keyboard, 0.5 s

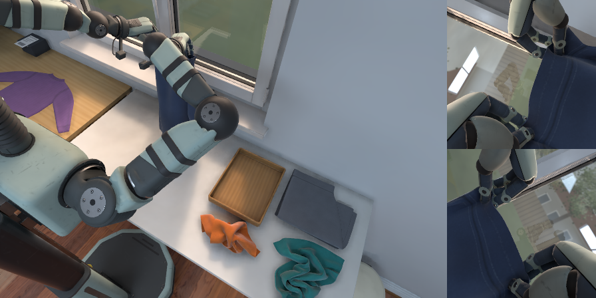R -94 500 755, 27 85 45, 1 -47 88, 0, tips 15 42 100, 19 49 106, 7 47 105, -11 42 102. L -203 497 817, 26 85 46, -78 47 -41, 0, tips 16 -45 100, 19 -50 107, 3 -39 102, -11 -39 102. Base. Camera 1028, 5 80 60, 100 -7 0

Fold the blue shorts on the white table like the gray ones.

L> r1
